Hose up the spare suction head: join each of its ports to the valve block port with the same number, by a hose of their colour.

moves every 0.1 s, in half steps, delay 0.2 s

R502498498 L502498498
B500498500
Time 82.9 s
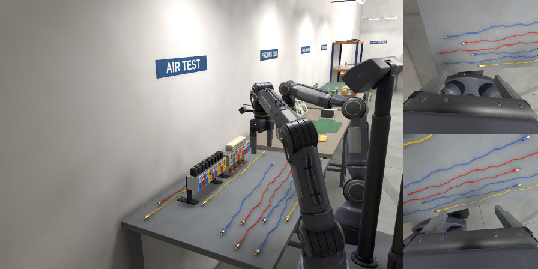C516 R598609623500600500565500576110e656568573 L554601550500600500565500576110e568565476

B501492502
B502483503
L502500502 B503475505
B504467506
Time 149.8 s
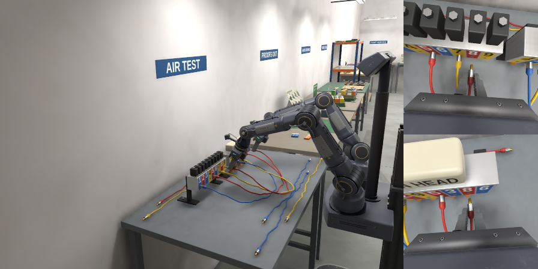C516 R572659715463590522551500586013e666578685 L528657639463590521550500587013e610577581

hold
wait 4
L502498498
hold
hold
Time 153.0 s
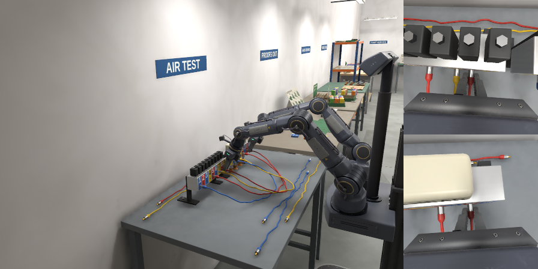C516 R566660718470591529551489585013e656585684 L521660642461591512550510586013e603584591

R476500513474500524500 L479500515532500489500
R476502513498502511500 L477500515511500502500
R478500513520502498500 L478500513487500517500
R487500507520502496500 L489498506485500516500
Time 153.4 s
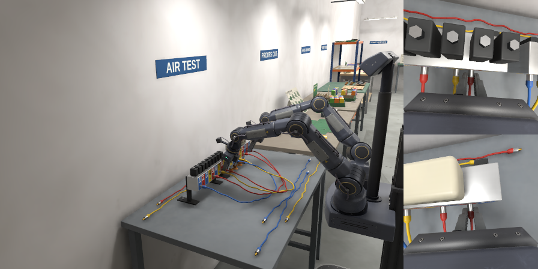C516 R566660718460591512551510586013e660585691 L521660642471591529551489586013e599585584

R498498500508500498500 L500498500493500508500
R503498497 L506496499500500502500
R505498497500500502500 L507496496
hold
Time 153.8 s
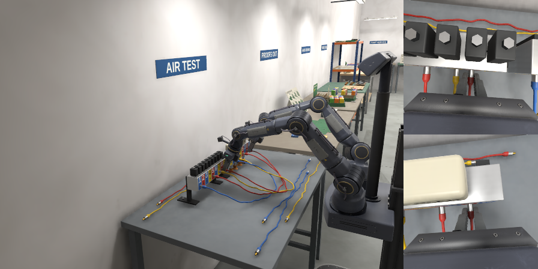C516 R566660718465591521551500586013e659583687 L521660642466592520551500586013e602583586

hold
R505496497500500500500
hold
R505498497500500500511 L507496496500500500511
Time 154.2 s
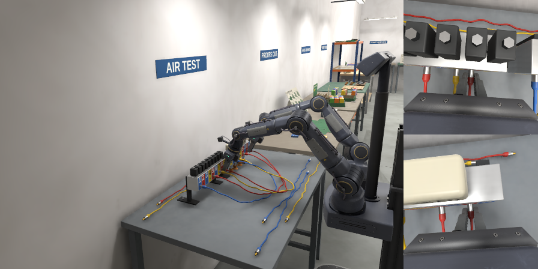C516 R566660718465591521551500586013e660583687 L521660642465592520551500586013e603583586

hold
hold
hold
hold
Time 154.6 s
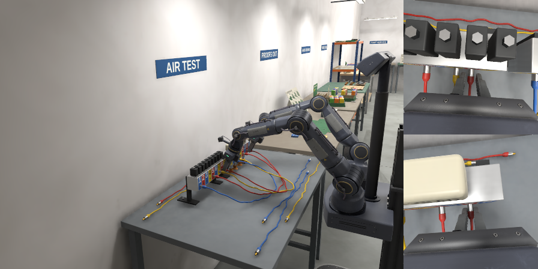C516 R566660718464591521551500586013e660583687 L522660642466592520551500586024e603583586

hold
R504486499 L502488500
R509464496 L507466496
R525448495500506500500 L517450482500496500500
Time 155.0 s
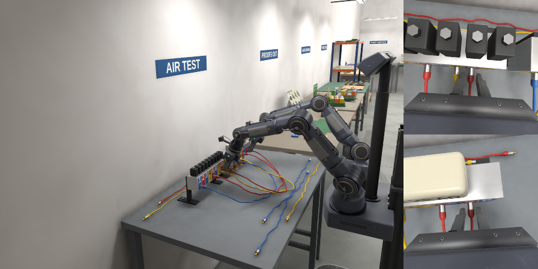C516 R567660717465591521551500586024e660582687 L522660642466592520551500586024e603582586

R549448498500516500500 L524446460500486500500
R568464502500526500500 L530462440500474500500
R579486508500534500500 L532486430500468500500
R584502511500536500500 L530502422498464500500
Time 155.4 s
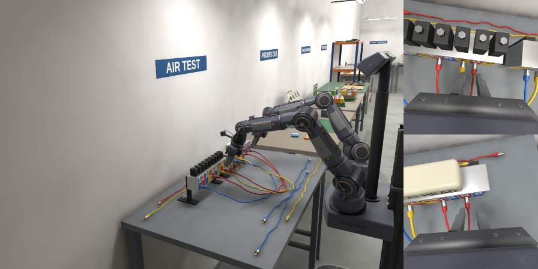C516 R574650717466591524558500581024e666578685 L526650636464592518545500590024e608578582

R588508512500538500500 L529506418498462500500
R588508510500538500500 L530506420500462502500
R588506508500538500500 L532508420500462502500
R588506510500538498500 L532508420500462500500
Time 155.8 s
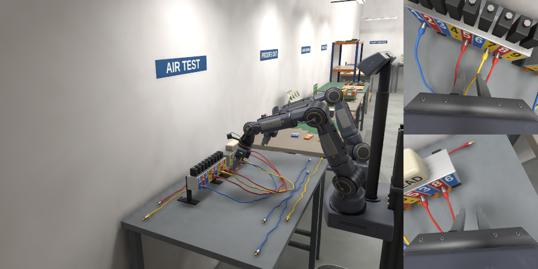C516 R592651719474591532578500563024e677571681 L532650620460591507519500598024e617572576

R588506510500538498500 L532506420498464500500
R588506510502538500500 L532506420498464500500
R590506507502538500500 L534506419500462500500
R586508508500538498500 L532506421500462500500
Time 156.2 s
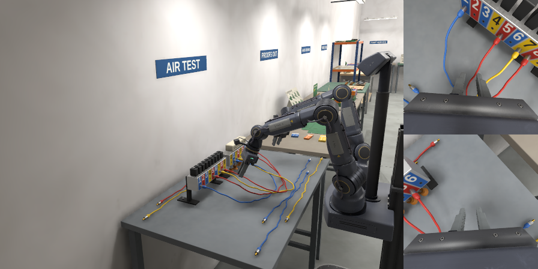C516 R610652721484591538592500538024e687567678 L538652602459591496491500600024e625569569

R586510508500538498500 L532508421500462500500
R585512506500538500500 L531514424500464500500
R585518506500538500500 L533520423498464500500
R579526508500538500500 L532526428498462500500
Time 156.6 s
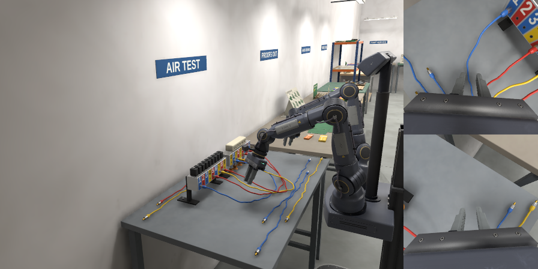C516 R629654723496591541599500511024e696565678 L545654585461591485464500593024e630567563

R575534506500538500500 L528532433500462500500
R575540504500538500500 L528540433500464500500
R572544503502538500500 L529544434498464500500
R568546504502538500500 L528546439498464500500
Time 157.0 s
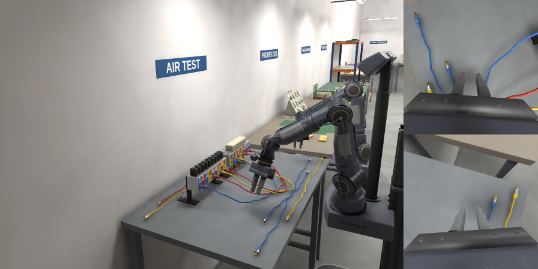C516 R646661725507591541598500482024e703565679 L552661570467591475439500579024e633567559

R568548504500536498500 L526548439500464500500
R558542504500530500500 L522540448500470500500
R545532501500524500500 L518528461500476500500
R529518500500516500500 L513518477500486500500
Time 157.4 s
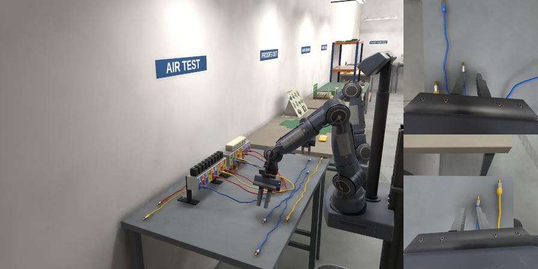C516 R660671726519591538590500456024e702565679 L557671557475591466421500561024e630567561

R512506499 L508508490
L503500497
hold
hold
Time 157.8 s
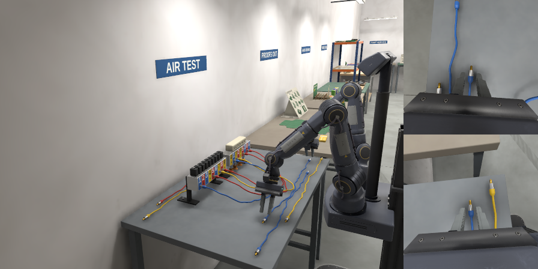C516 R665675726522591536585500448024e700565679 L559675552478591464416500554024e628568562

hold
hold
R500500500
hold
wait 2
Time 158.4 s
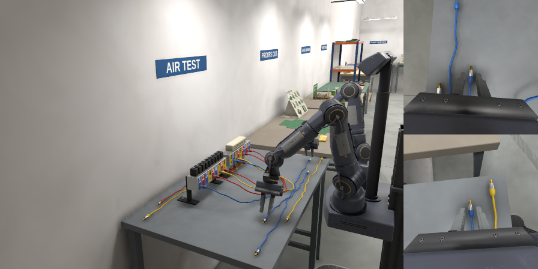C516 R664675726522591536586500448024e700565679 L559674552478591464416501554024e628568562

R502518500 L502516498500498502500
R502534500500502500500 L502534498
R502536500 L500538500500500500500
R502528500 L502528500
R502522500 L504520499
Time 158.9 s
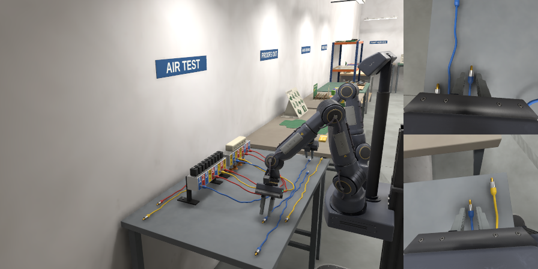C516 R664679726522591536585500448024e695566679 L559678552477591464415500553024e626568565

R502516500 L504514499
R502508500 L502508500
hold
hold
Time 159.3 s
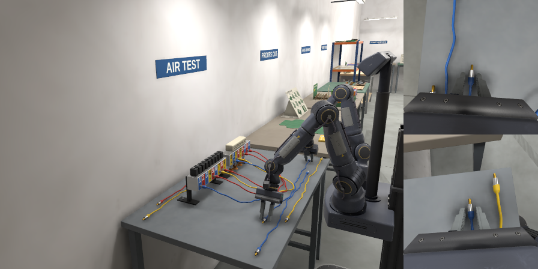C516 R664683726522591536585500447024e689567679 L559683552478591464415500553024e622570568

R502504500498500500476 L500502500500500500476
hold
hold
hold
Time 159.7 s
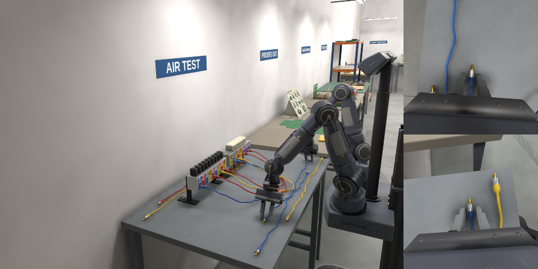C516 R664683726522591536585500447024e689567679 L559683552477591464415500553024e622570568

hold
R502504500500500500500
hold
hold
hold
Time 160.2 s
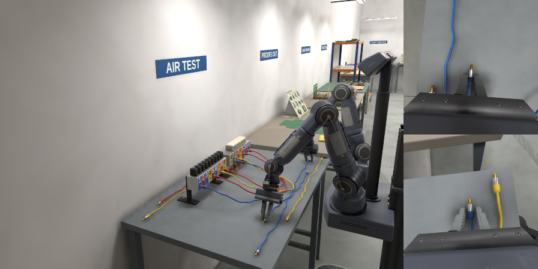C516 R664683726522591536585500447024e689567679 L559683552477591464415500553013e622570569

hold
R502494500 L502490500
R495472497500498500500 L502470500500502500500
R483446496500490500500 L498446502500510500500
R468432493500478500500 L497430505500522500500
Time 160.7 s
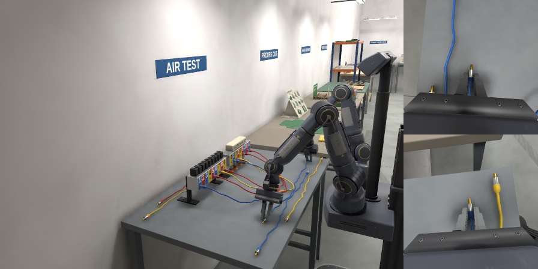C516 R664682726522591536585500448013e692566679 L559682552477591464416500554013e624569566

R458430493500470500500 L495426505500530500500
R451428492500466500500 L493426506500532500500
R451432490500464500500 L492430510500534500500
R448438489500464500500 L488436513500536500500
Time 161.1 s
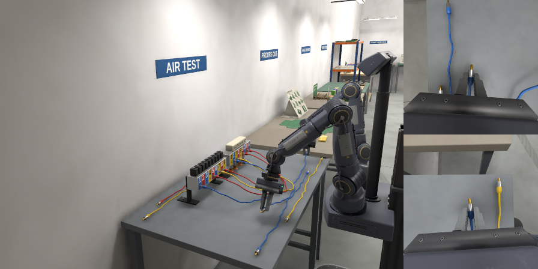C516 R657670725517591538592500460013e702565679 L558669553473591468424500565013e633567557

R444446487500464500500 L483446518500534500500
R440454486502464502500 L475454526500534500500
R434464486502464502500 L468466533500534502500
R427476485500464500500 L461476539500536502500
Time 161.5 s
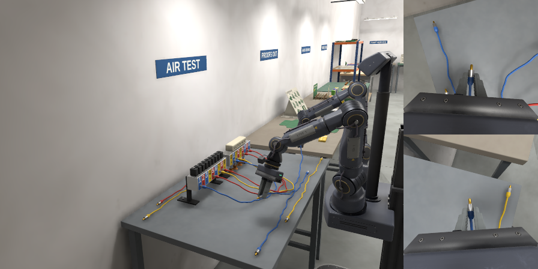C516 R646656722506591541599500487013e708565680 L555656556465591476443500582013e642567547

R423486484500464500500 L454486545500536500500
R418492481500462500500 L451494549500536500500
R416496479500462500500 L450498554500536500500
R416498479500464502500 L450498554500536502500
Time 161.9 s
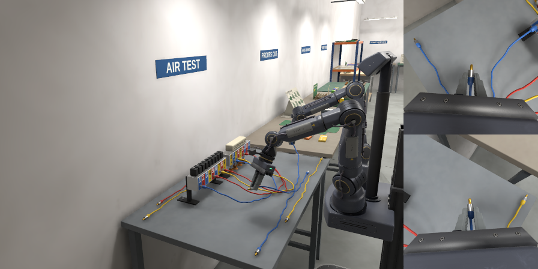C516 R630651719495591542599500513013e702565678 L546650564460591486467500594013e639567551

R418498479498464502500 L450496554500534502500
R418496479498464502500 L450496554500536500500
R416496479500464502500 L451496556500536500500
R418498479500464500500 L452498553500534502500
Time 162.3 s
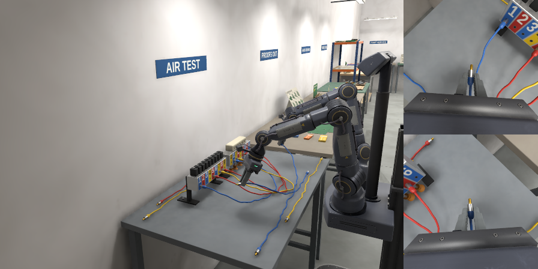C516 R612650715483591539592500540013e692566676 L535650576458590497492500600013e630567559

R420498478500462500500 L452496553500536502500
R420498478500464502500 L452496553500536500500
R418498479500464502500 L452498553500534500500
R418502479500464502500 L452504551500534502500
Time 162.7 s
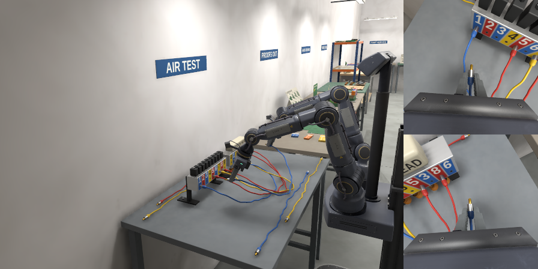C516 R593650710473591533577500564013e681569677 L524650588458590508519500598013e620571565

R426516487500468500500 L453516547500530502500
R434534500500474500500 L455536540500524500500
R451546510500484502500 L464544530500516500500
R468544511500490502500 L474542520500510502500
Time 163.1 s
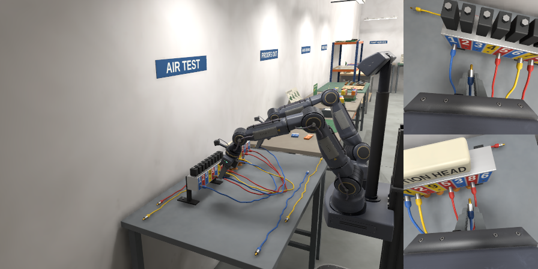C516 R575651706466591525558500581013e669574679 L512651599461590518543500590013e609577570

R485528507 L488526511500506502500
hold
L502498500500500500500
R504498501
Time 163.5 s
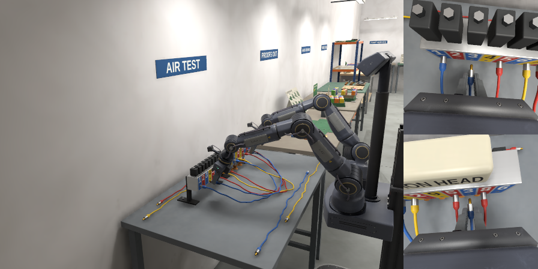C516 R567660708463590522551500586013e661580682 L506660604463590522551500586013e601583572

R502498502500498500500
hold
hold
R498498502498502498500 L497498505
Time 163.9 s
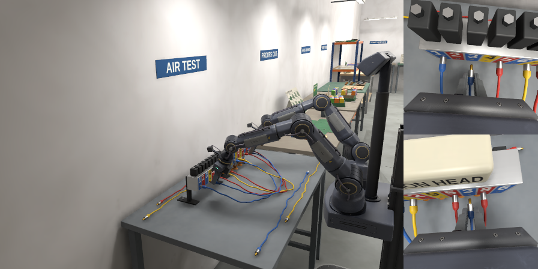C516 R567660708463590522551500586013e661580682 L506660604463590522551500586013e600583573

R493496506 L490498508500502498500
R491498506 L488500509
R491500506 L489498506
R490498508 L490498508
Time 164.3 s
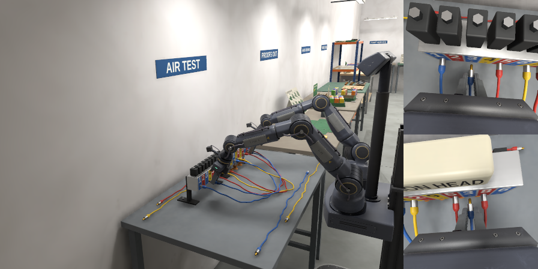C516 R566660708464591521551500586013e660581683 L505660605464591522551500586013e599585573

R488498511 L488498509500500502500
L490498508
R493500506
hold
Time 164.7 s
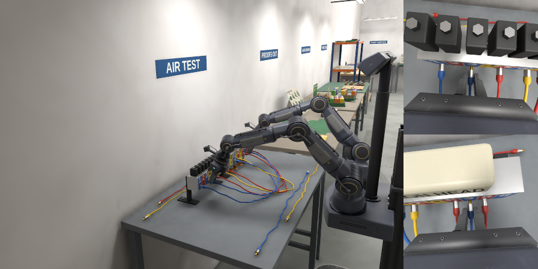C516 R564660710465591521551500586013e658583684 L502660606465591522552500586013e597587575

hold
R489500506488500511500 L490498508512500491500
R482502510475500518500 L483498514524500480500
R478502513470500521500 L479500517531500481500
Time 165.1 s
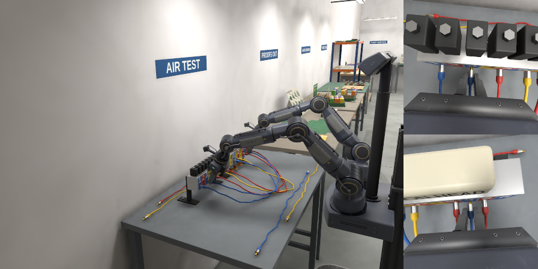C516 R563660710465591521551500586013e657583684 L502660606465591522551500586013e596588575

R476502513474500520500 L477502517530498487500
R477502515496500509500 L477502517509498502500
R478502513519502494500 L475502518485498517500
R480502512534502487500 L475502516472498524500
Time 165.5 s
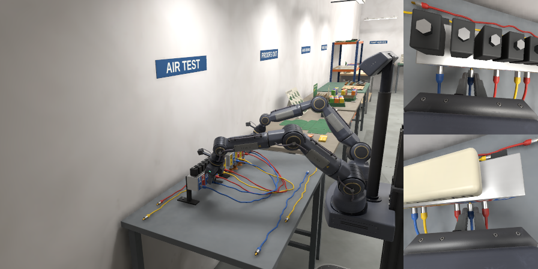C516 R562660710455589502549523584013e661585693 L501660606479590538550476583013e589596571

R480502512536500486500 L477502515471498525500
R481502514536498486500 L477502515469500525500
R479502515530500489500 L477502515474500524500
R479502515509500502500 L479502515498502511500
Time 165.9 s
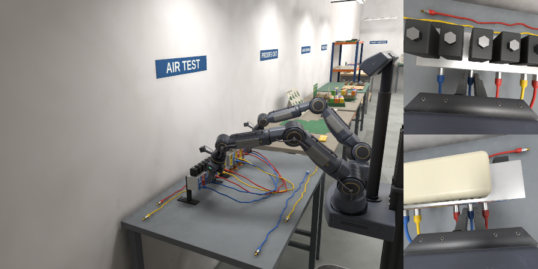C516 R562660711466592521551499586013e654586683 L500660607468593519551500586013e593591579

R478502513485500517500 L479502515522502495500
R478502513472500524500 L479502517532500489500
R476500513474500524500 L479502517531500491500
R477502515498500511500 L477502517511500504500
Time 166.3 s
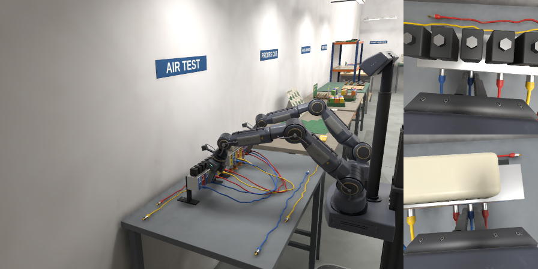C516 R562660711467592523551497586013e654586683 L500660607467593517551503586013e593591579

R479500515520500496500 L479502515489500517500
R490500508519500494500 L490500508485500516500
R500498502508500498500 L500498502493502508500
R506498499 L506498499498502502500
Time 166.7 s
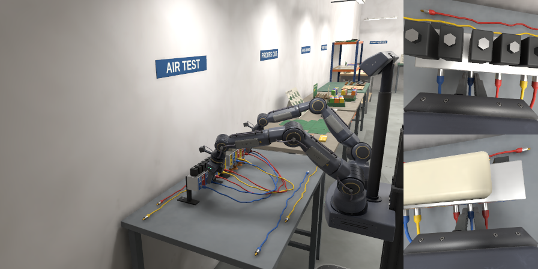C516 R562660711465592517551503586013e655586686 L500660607470593522551496586013e592593577

R507498496 L508498498
L508498498
R508496498500500500500
hold
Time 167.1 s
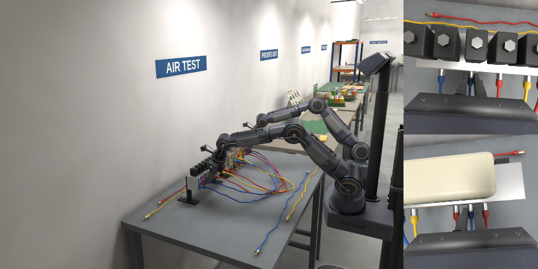C516 R562660711466592520551500586013e656584684 L500660607468593519551500586013e594590577

hold
R507496496500500500511 L508498498500500498511
hold
hold
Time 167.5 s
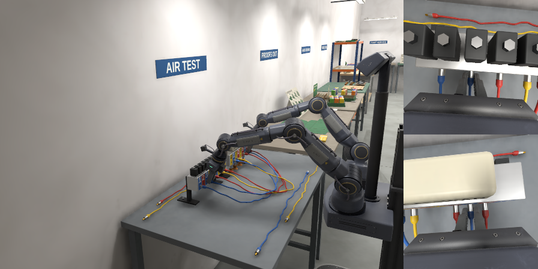C516 R562660711465592520551500586013e657584684 L500660607467593519551500586013e595589577

R506496499
R502496502 L502494500
R506478499 L506476499
R515456495500502500500 L515454493
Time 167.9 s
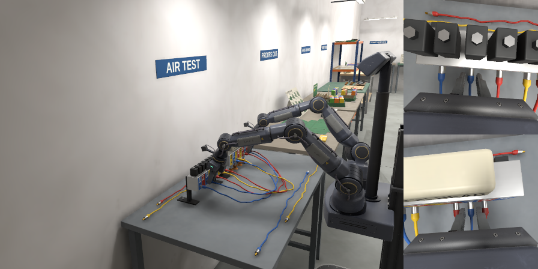C516 R563660710465592520551500586024e657583684 L501660606468593519551500586024e595589577

R540446497500510500500 L533444481500490502500
R567452506500520500500 L551452469500478502500
R591474515500530500500 L565474459500470502500
R602496517500536500500 L570496454500464500500
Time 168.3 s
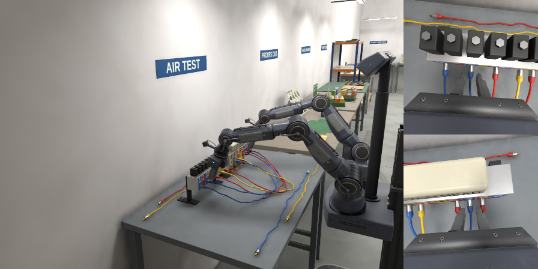C516 R566653710466592521553500585024e661580683 L504653604468593518549500587024e599585575

R606506518500536500500 L570506454498462500500
R609506520500538500500 L572506454498462500500
R611506521500538500500 L573504452500462500500
R609506520502538498500 L572504452500462502500
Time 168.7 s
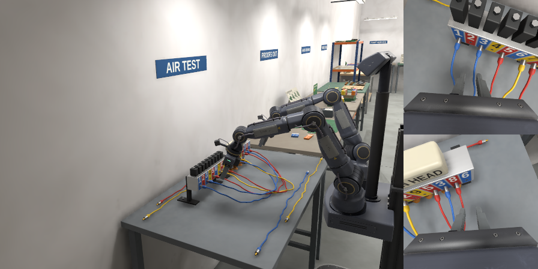C516 R587650713472591529572500569024e676571680 L518650595463592509525501597024e613574571

R608506518502538498500 L572506454498462502500
R608506518500538500500 L572506454498462500500
R608506518500538500500 L573506452500462500500
R608506518500538500500 L572506452500462500500
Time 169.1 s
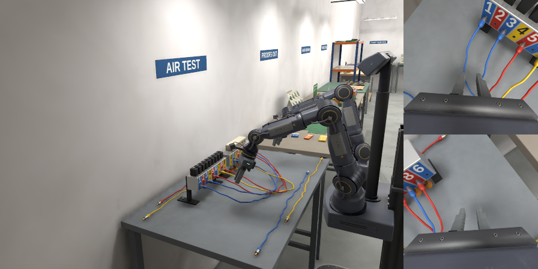C516 R610652718481591536589500546024e690566678 L534652585461592498497501600024e626568565

R610508517502538500500 L573508452498460500500
R610508517502538498500 L572508454498460502500
R608510518500538498500 L572514452500460502500
R604512517500538500500 L568522455500462500500
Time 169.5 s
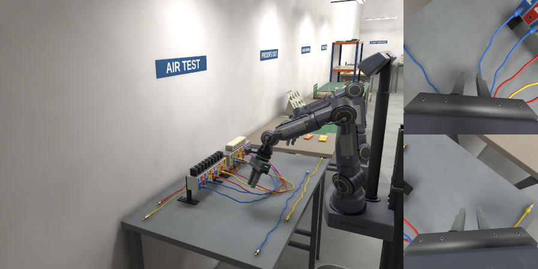C516 R633653722492591540598500520024e706565680 L549653575462592487469501595024e636566555

R603522515500538500500 L566530457500462500500
R599532514502538500500 L565536459500462502500
R597542514502540498500 L565544459498460502500
R590550511500538500500 L561548462498460500500
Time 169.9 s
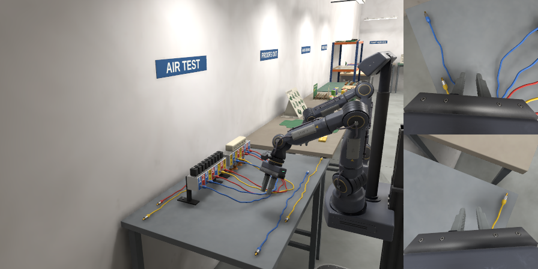C516 R655657725503591541600500492024e721567684 L563658565467591476444501583024e643568545

R586556512500536500500 L558548463500462500500
R578556510502534500500 L554546466500466500500
R563546507502528500500 L545538472500472500500
R544530503500520500500 L531524481500480500500
